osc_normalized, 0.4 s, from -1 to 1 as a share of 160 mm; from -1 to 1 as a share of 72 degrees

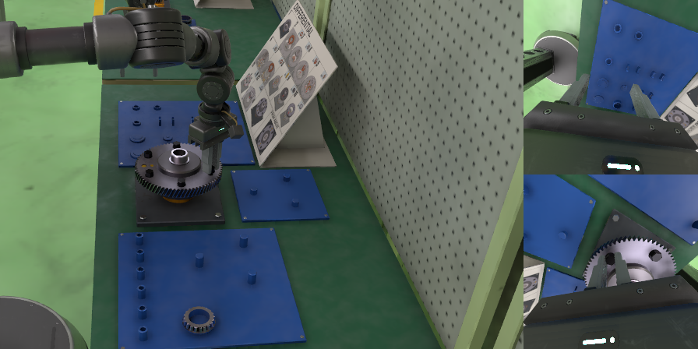R 583 -81 110, 0 0 -100, -75 -66 0, 16. L 431 300 161, 0 0 -100, 100 4 0, 75. Base. Camera 396 -1419 987, 19 81 -55, 98 -17 9

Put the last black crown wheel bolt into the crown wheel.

[0.003, 0.005, -0.011, 0.000, 0.000, -0.173, 0.82, 0.000, 0.000, 0.000, 0.000, 0.000, 0.000, -0.36, 0.000, 0.000, 0.000]
